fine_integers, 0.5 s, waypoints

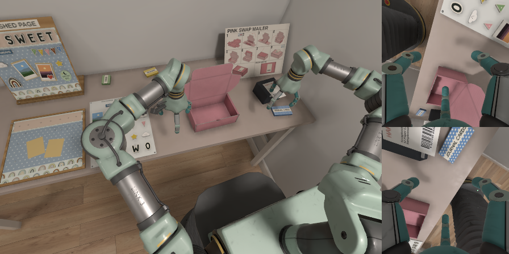R 490 -403 150, 0 0 -100, -98 18 0, 114, tips 0 -65 147, 57 33 147, -56 33 147. L 533 89 172, 0 0 -100, 68 73 0, 108, tips 0 64 147, 52 -30 147, -53 -31 147. Base. Camera 114 231 822, 47 -24 -85, -36 -93 7
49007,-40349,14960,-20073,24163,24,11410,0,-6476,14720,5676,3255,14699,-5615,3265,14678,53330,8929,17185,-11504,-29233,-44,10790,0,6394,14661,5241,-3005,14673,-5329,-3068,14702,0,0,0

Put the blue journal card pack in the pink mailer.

46729,-48438,10949,-29520,10654,80,10216,0,-6310,14585,5408,3144,14639,-5470,3141,14620,53384,9006,17128,-11499,-29232,-32,7101,0,4943,14657,3327,-1871,14667,-3473,-2000,14697,-2,-2,-1
